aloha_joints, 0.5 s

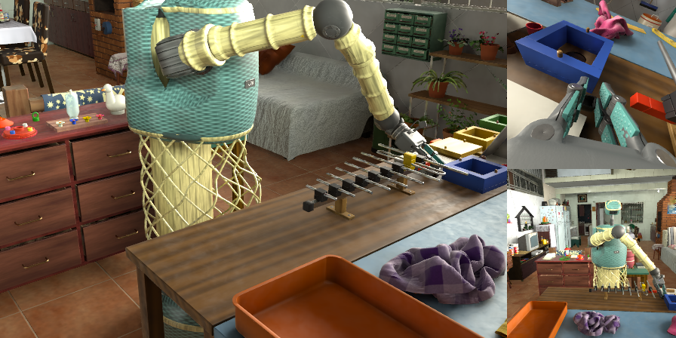R joints 109 -10 41 93 49 67 136, 826 170 36, 83 -14 -54, -17 -99 0, 22. Torso joints 635. Base. Camera 1285 -1587 706, -52 77 -37, 83 56 0
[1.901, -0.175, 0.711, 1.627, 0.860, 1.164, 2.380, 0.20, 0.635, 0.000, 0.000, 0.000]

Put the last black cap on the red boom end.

[1.935, -0.142, 0.751, 1.650, 0.936, 1.124, 2.310, 0.08, 0.636, 0.000, 0.000, 0.000]
